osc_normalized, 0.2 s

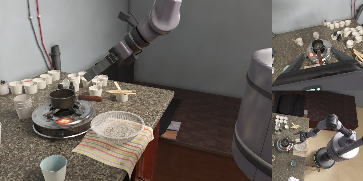R 452 399 210, 45 60 -66, 78 -62 -3, 110. Camera -294 608 470, 83 -39 -39, -41 -91 4

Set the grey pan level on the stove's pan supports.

done
